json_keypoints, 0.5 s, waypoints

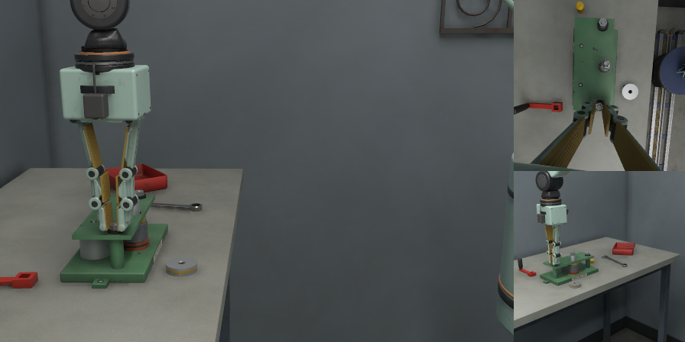R 650 -591 109, 0 0 -100, -50 86 0, 16. Base. Camera 1315 198 440, -78 -58 -25, -60 80 0
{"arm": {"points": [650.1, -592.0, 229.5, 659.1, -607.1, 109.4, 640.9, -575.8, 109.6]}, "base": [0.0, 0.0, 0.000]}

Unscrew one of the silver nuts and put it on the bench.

{"arm": {"points": [650.0, -591.3, 229.5, 665.0, -595.1, 109.5, 634.9, -587.4, 109.6]}, "base": [0.1, 0.0, 0.000]}
